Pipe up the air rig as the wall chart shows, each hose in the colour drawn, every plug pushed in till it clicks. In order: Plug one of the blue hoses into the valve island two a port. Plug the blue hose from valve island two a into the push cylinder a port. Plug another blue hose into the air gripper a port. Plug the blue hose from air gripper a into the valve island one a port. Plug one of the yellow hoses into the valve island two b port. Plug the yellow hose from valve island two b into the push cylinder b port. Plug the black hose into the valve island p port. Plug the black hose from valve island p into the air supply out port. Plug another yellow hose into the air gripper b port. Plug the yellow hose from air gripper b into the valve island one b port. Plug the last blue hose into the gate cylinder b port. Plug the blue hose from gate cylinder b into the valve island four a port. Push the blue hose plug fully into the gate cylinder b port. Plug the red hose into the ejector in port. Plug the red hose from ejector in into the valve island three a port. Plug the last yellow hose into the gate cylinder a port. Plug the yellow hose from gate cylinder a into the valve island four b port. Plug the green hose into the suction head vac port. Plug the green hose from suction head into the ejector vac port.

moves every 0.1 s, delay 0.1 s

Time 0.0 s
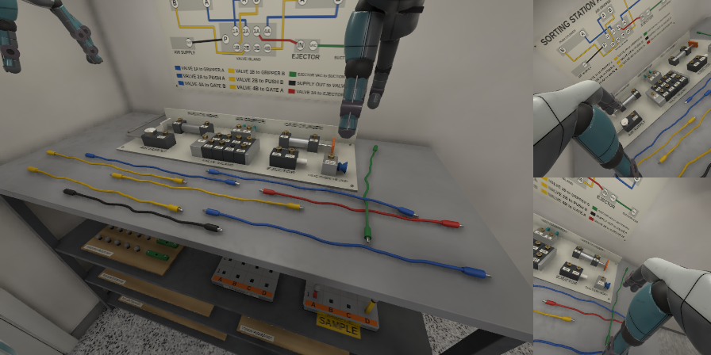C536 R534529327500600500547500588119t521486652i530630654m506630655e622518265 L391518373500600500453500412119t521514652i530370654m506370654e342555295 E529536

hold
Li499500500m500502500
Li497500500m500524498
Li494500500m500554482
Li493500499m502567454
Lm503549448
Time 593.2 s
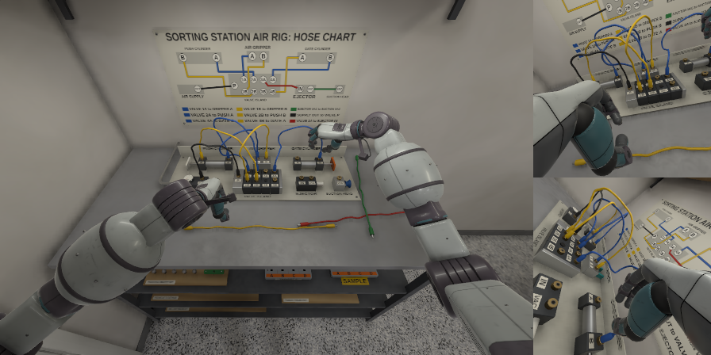C545 R553633420487588545412469535029t521533653i534583654m509583655e611629287 L466642350524596512526505404009t524463633i526421635m508446593e371632256 E500545

R501495441499497499500e524511460 L515500500
R506493441499497498500e525506461 L530500502500500501500
R509493443498496496500e528500464 L542502504
R513492444497495494500e531493467 L550501505499500502500
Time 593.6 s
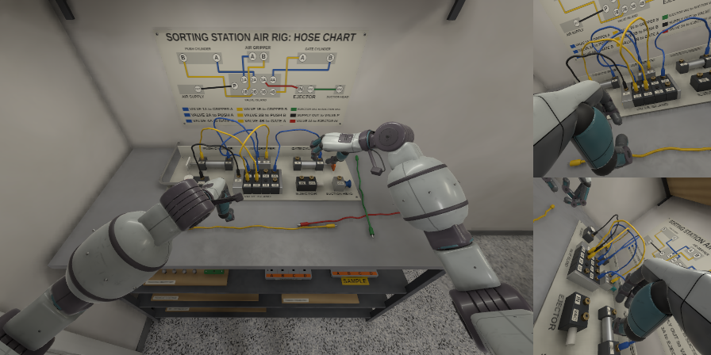C545 R554630398486588545410470531029t521533653i534583654m509583655e620633273 L472642351523597512526505404009t524463633i526421635m508446593e377635260 E500545

R517493445497494493500e532488468 L553502505499500502500
R523492448497494494500e533485467 L555500505500500502500
R533493456497494494500e534481468 L555501504500500502500
R543495465497494494500e533478470 L555502504500500502500
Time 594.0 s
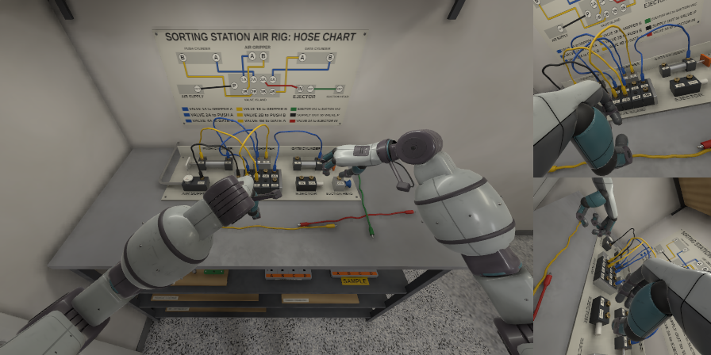C545 R560626376492590542405480525029t521533653i534583654m509583655e633629258 L493642353521597511526505404009t524463633i526421635m508446593e397642272 E500545

R552496475497495495500e531476472 L555502505500499502500
R555497482497496496500e527476474 L555503505499499503500
R557498484497496496500e524477476 L555505505499500504500
R557497485498496495500e522478477 L555504505499500505500
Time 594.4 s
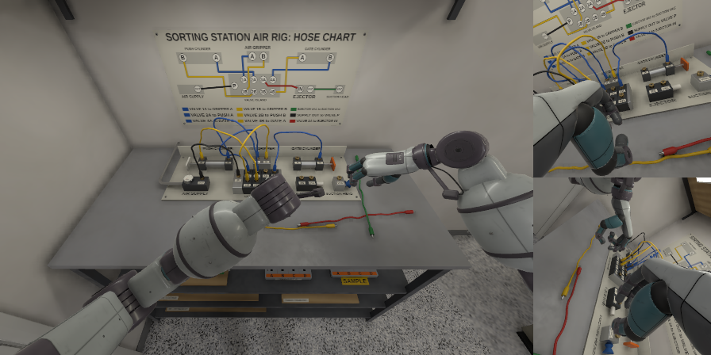C545 R580625364496592539403487519029t521533653i534583654m509583655e646620246 L516643355518598510527505404009t524463633i526421635m508446593e419645283 E500545

R556498484498497495500 L555506504498500506500
R556498484498497495500 L555506504498500507500
R557497484498497495500 L555505505499500506500e555489518
R556498485498497495500 L554506505499499506500e552487516
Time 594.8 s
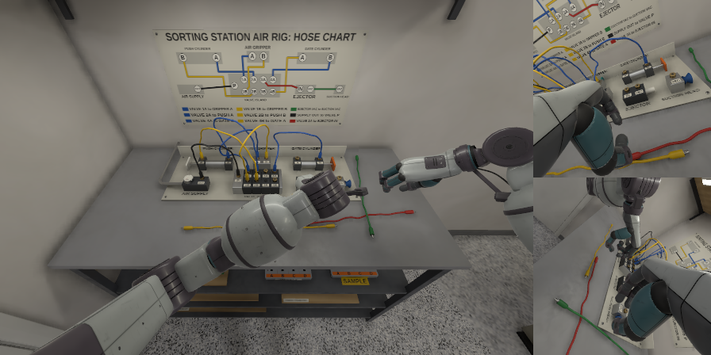C545 R603623358500593538401494514029t521533653i534583654m509583655e654611236 L538645357510599507527504404009t524463633i526421635m508446593e442643292 E500545

R551498486498497496500 L549506504499499505500e546484517
R546498488499497496500 L544504503499500505500e536477522
R539499490499497496500 L535504503499500504500e525474524
R530498492499498497500 L527502503500500503500e518476521
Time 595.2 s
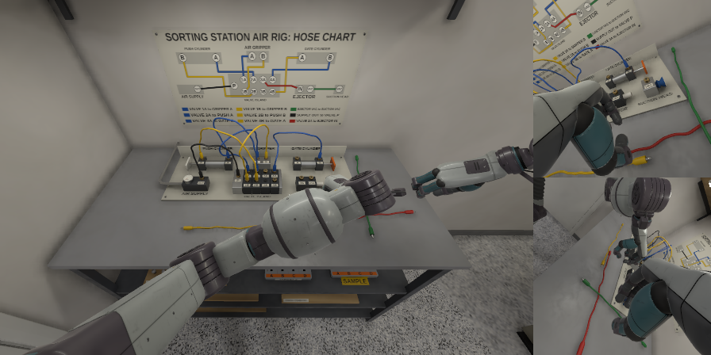C545 R625622352503593537400499509029t521533653i534583654m509583655e659605229 L558648358501600505527505404009t524463633i526421635m508446593e461636300 E500545

R517499495 L515503502e509487511
L505501501e502496504
hold
hold
